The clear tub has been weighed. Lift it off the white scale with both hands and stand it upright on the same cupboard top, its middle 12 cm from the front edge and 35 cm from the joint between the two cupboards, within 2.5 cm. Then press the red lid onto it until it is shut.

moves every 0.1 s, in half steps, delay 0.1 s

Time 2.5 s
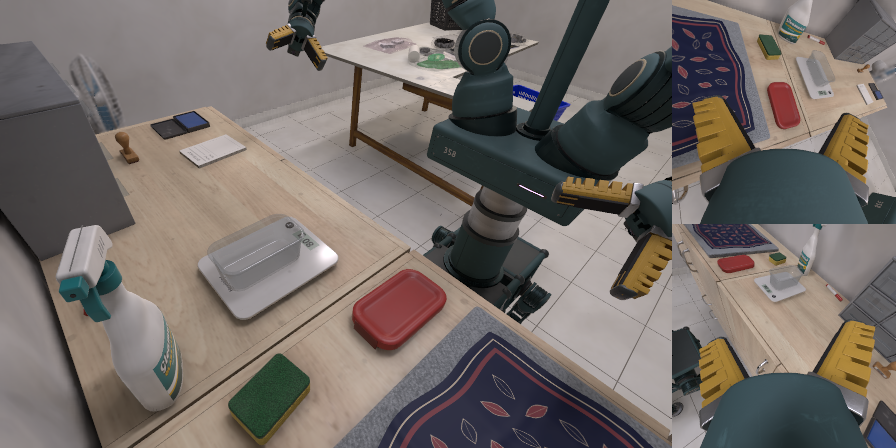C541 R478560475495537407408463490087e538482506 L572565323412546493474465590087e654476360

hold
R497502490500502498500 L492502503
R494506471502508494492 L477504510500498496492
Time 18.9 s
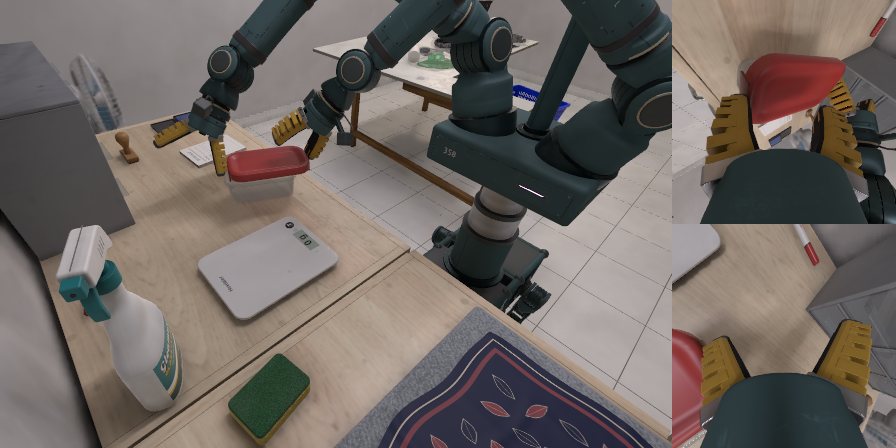C541 R427591404456574449414449500085e512506457 L479588418437577498430441460064e576496416

R475512544 L466508532500506504500
R481516535500504496500 L470512524
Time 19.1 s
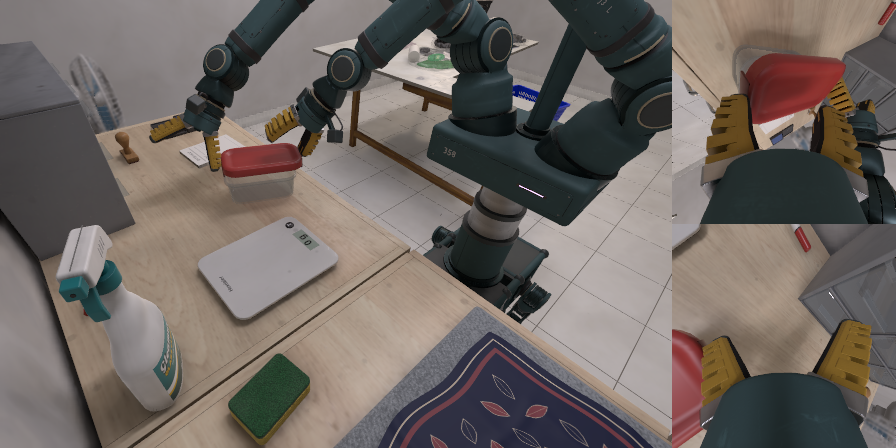C541 R424592410455574450414449502084e511508460 L475589422436577499429441461064e574499416

R490526521 L479522513500502502500
R499528508 L488526503
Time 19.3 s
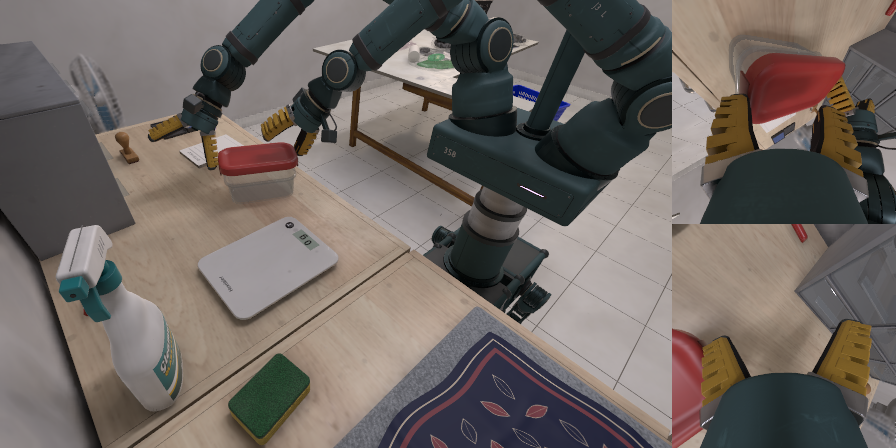C541 R421594413454574451414449503084e509510461 L473591424436577500428441462064e572502417

R506520500 L494518498
hold
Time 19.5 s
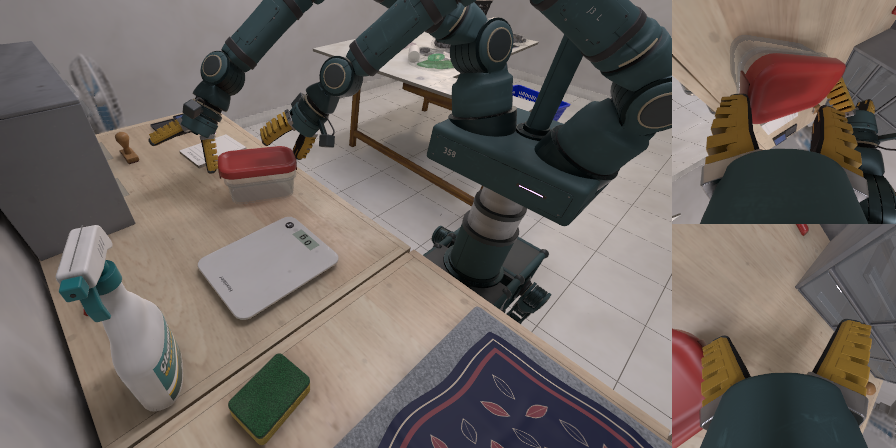C541 R421597413454574451414449503084e508512462 L473594424437577500428441462064e571504417

R506502502
R506502502
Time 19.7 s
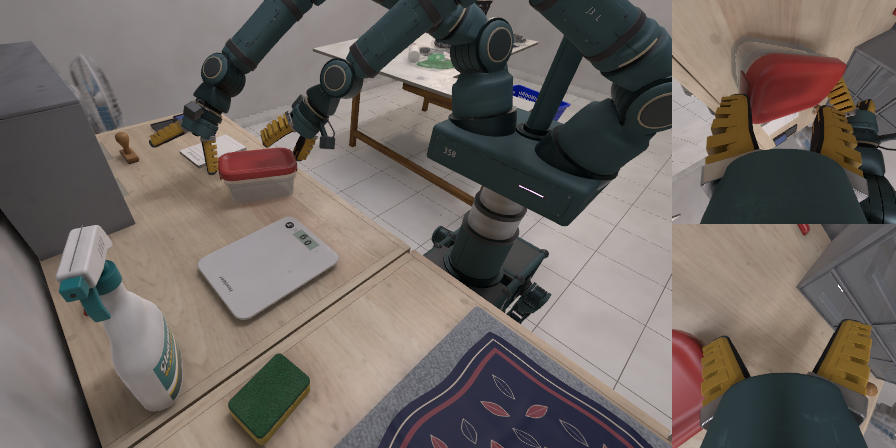C541 R421597413454574451414449503084e508513462 L473594424437577500428441462064e570504417

hold
hold
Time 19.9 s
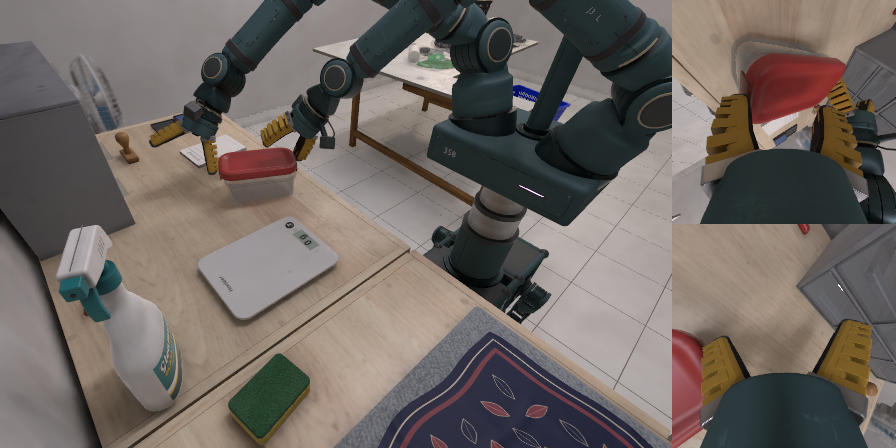C541 R421597413454574451414449503084e508513462 L473594424437577500428441462064e570504417

R506504498504500496500 L494500496502500502500
R506508496506500496500 L492500495504500500500
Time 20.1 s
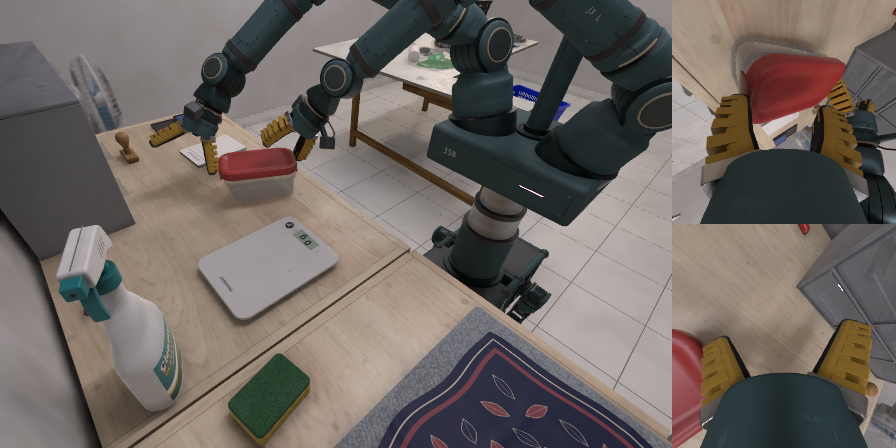C541 R421597413454574451414449503085e508513462 L473594424437577500428441462064e570504417

R506512494508500495500 L492502493506500500500
R506512496508500495500 L492502493508498501500
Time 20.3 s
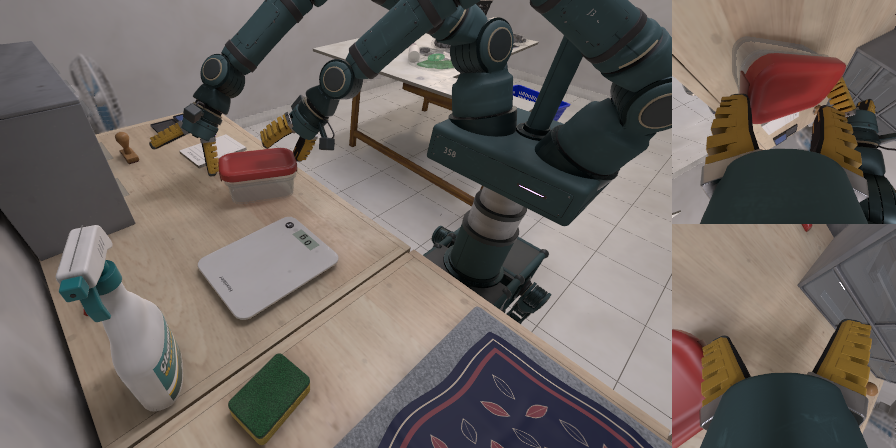C541 R421598413455576453414450502084e508513460 L473594424437578502428443461064e570504415

R506512496506500494500 L494504494508498501500
R506514496506498496500 L494506494
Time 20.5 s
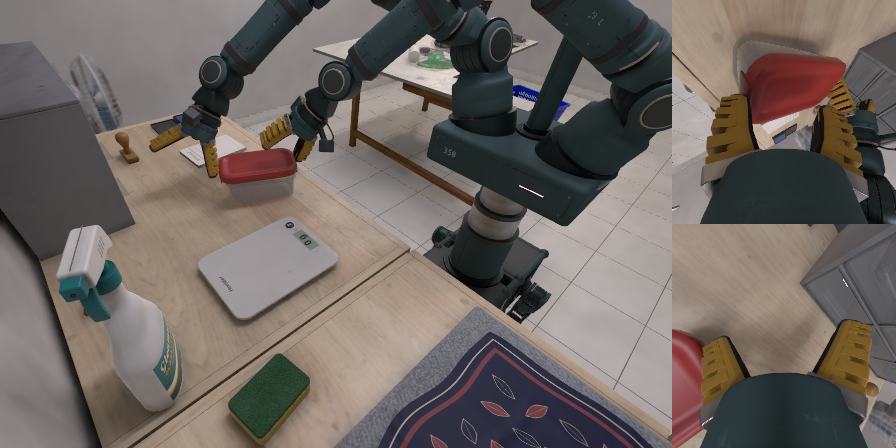C541 R421599412455577455413450501084e508514457 L473595424438578504428445459064e570505413

R506516500 L494510496502500502500
R508516503502500496500 L496512498
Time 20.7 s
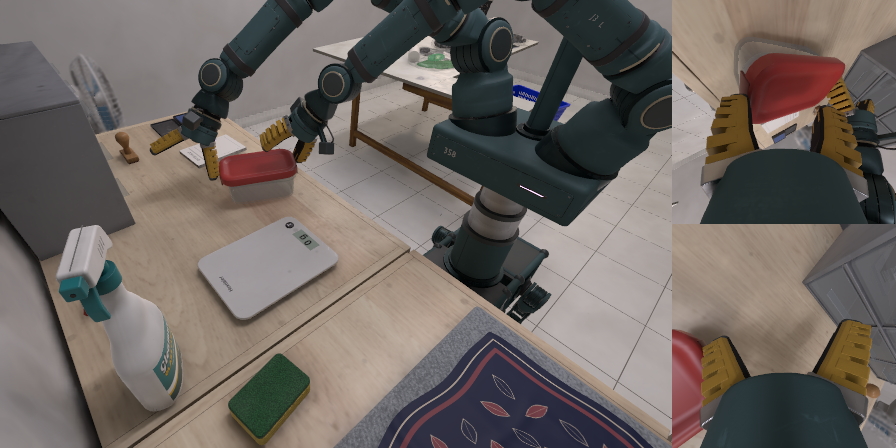C541 R421601412456578456413450499085e508514456 L473595423438578505427446458064e569505411

R508510505 L496508502
R510506505 L498504504
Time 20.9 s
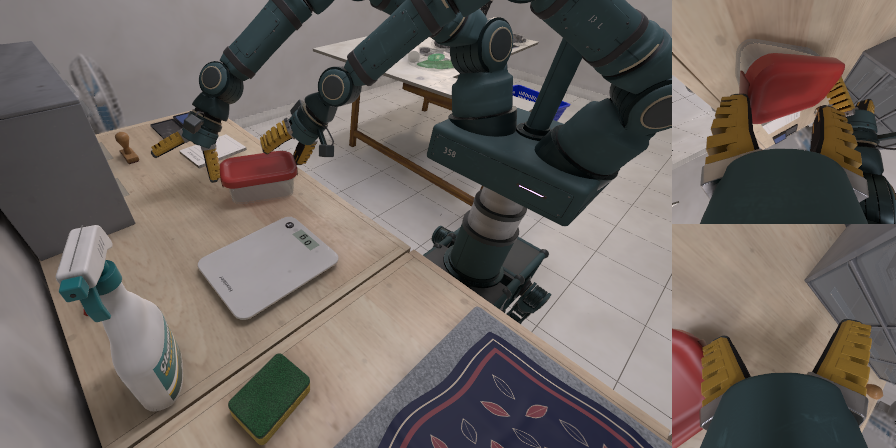C541 R421602413456579457413451499084e508515456 L473597423438578506427446458064e569506411

R510502505498500498500 L498502504498500504500
R508502505496500498500 L498504502496500504500
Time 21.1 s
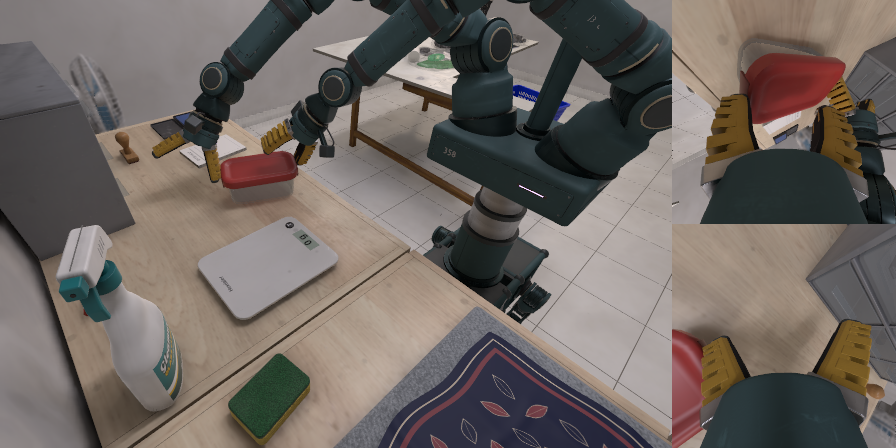C541 R421603413456579457413451499084e508515456 L473597424438578506427446458064e569506411

R506502504494500498500 L496504502494500504500
R508504503494500498500 L494504500494500504500
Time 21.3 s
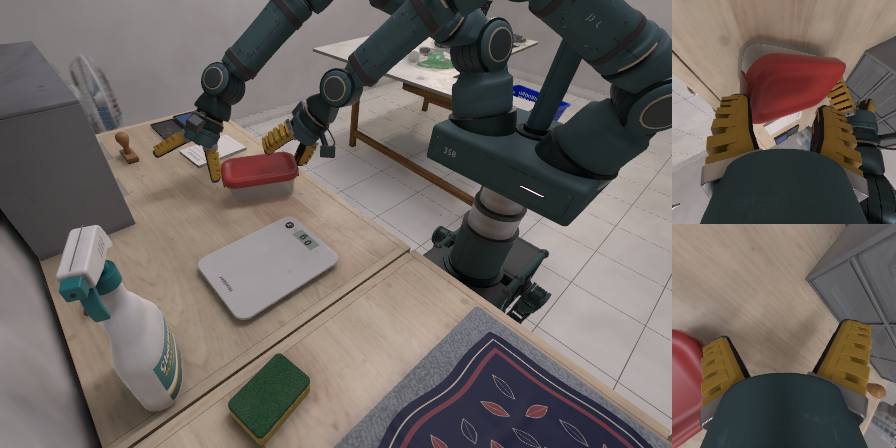C541 R421603413456578455413451500085e508515457 L474598424438578505427445459063e569506413

R508504503496500498500 L494502500494500504500
R506502500496500498500 L494502500494498504500
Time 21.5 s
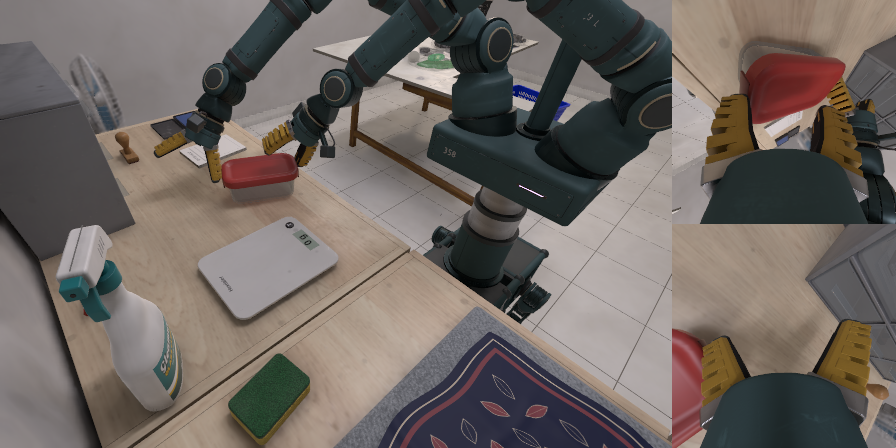C541 R422603414456577453413450501084e507515460 L474598425438578503427444461064e569507416

R506502502494500498500 L496504500494498504500
R506502502494500500500 L496504500494500504500
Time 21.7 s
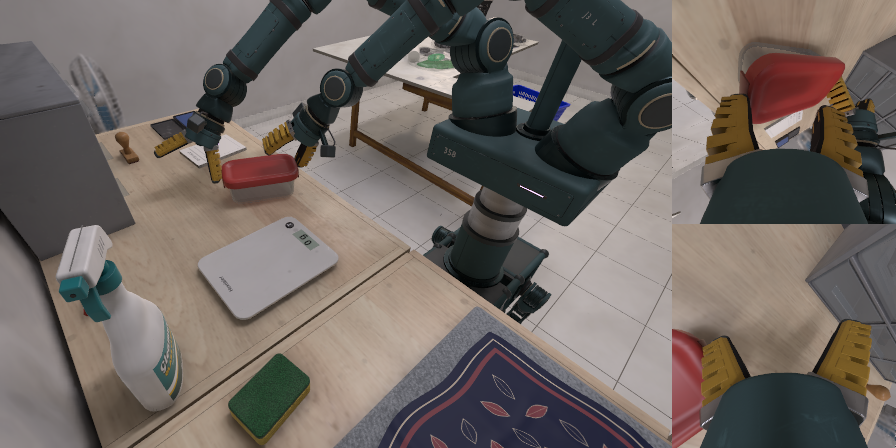C541 R422603414456576452413450502084e507516461 L474599425438578501428443461064e569507417

L494502500
R506500500
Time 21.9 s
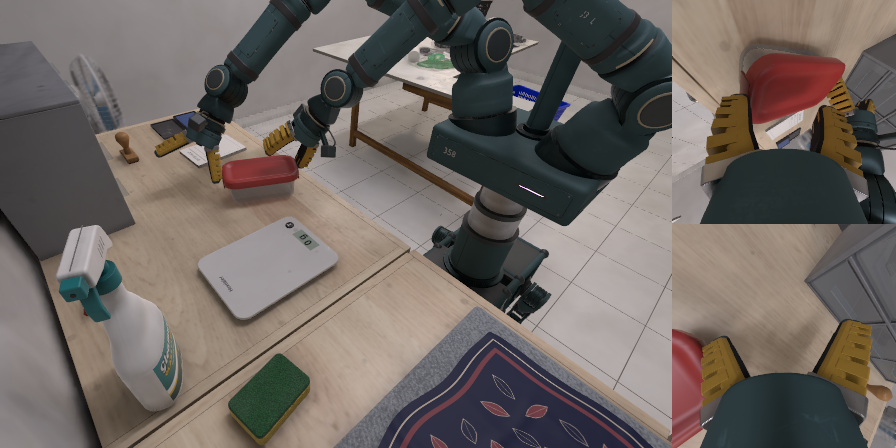C541 R422603414455575451414450503085e506516463 L474599425437578500428442462063e569507419

hold
hold
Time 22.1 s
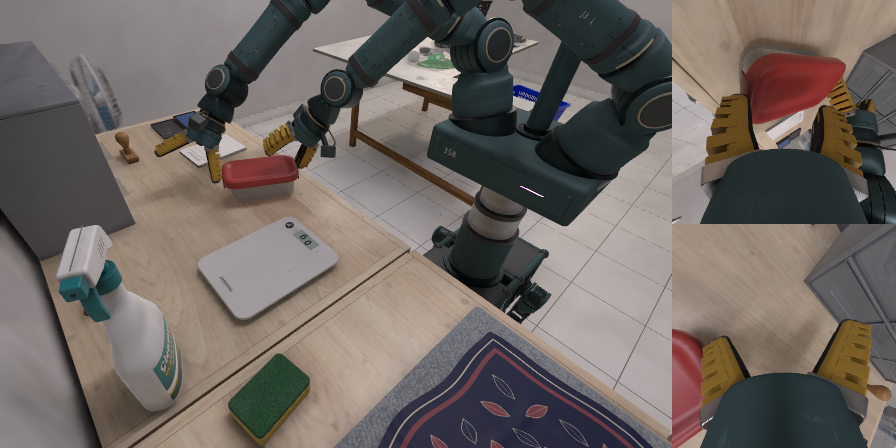C541 R422603414455574451414449503085e506516463 L474599425437578500428442462064e569507419

R498500498 L504498500
R490496495500500496500 L514496501
